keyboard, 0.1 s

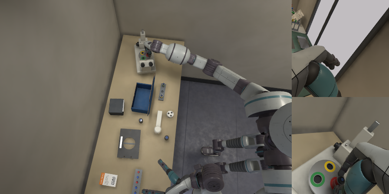R -5 1417 1002, -1 100 0, -37 -1 93, 13, tips 20 34 153, 24 80 155, 9 56 87. L 19 940 -4, -77 47 44, 49 -1 87, 119, tips 21 14 152, 30 -130 154, 6 -130 154. Base. Camera 1518, -2 92 38, 100 2 0

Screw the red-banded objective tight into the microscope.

R> x3 thumb -6 3 0 index 6 -3 0
